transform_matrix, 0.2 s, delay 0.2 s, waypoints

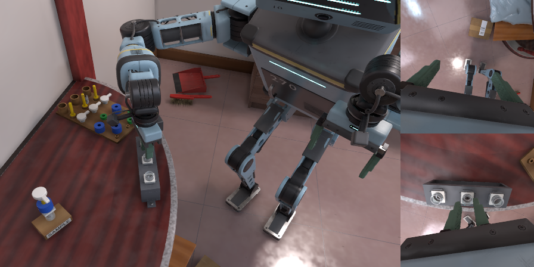R 539 -240 106, 1 0 -100, -39 -92 0, 25. L 380 206 297, 0 0 -100, 0 -100 0, 110. Base. Camera 961 229 805, -59 -40 -70, -63 77 9
right matrix: 0.920 -0.392 0.007 0.539 -0.392 -0.920 -0.001 -0.240 0.007 -0.002 -1.000 0.106; gripper: 0.025
left matrix: 1.000 0.000 0.000 0.380 0.000 -1.000 0.000 0.206 0.000 0.000 -1.000 0.297; gripper: 0.110
base: 0.000 0.000 0.000

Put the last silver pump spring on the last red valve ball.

right matrix: 0.920 -0.392 -0.006 0.525 -0.392 -0.920 -0.001 -0.315 -0.005 0.003 -1.000 0.116; gripper: 0.028
